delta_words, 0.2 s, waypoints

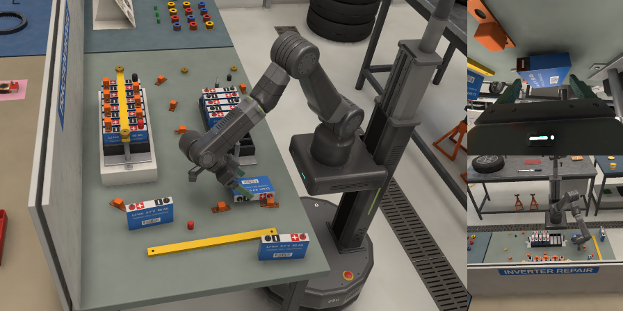R 120 1031 974, 71 70 6, -21 13 97, 99. Base. Camera 1067, 6 68 73, 100 -8 0

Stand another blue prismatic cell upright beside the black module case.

R right 12 down 13 tipaway 0 B500500500
